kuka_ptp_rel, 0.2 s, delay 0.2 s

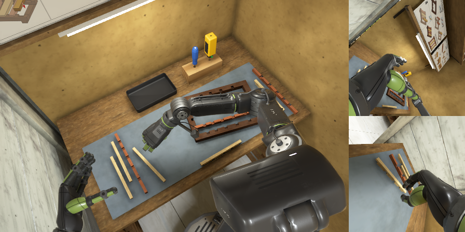R joints 42 47 -52 106 75 -53 -50, 481 -132 97, 36 4 -93, 7 100 7, 19, tips 15 30 124, 24 63 126, 6 64 126, -10 40 66, -21 39 60. L joints 36 14 15 129 86 -86 84, 387 107 479, -20 -98 8, -97 21 10, 96, tips 15 12 123, 21 -106 124, 4 -106 125, -13 -107 122, -28 -104 102. Torso joints 457. Base. Camera 95 140 1078, 35 -37 -86, -80 -60 -6

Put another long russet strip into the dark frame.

R: PTP_REL {A1 2.69, A2 -7.89, A3 -1.84, A4 -6.67, A5 -5.78, A6 -2.57, A7 9.19}
L: PTP_REL {A1 0.00, A2 0.00, A3 0.00, A4 0.07, A5 0.00, A6 0.00, A7 0.06}
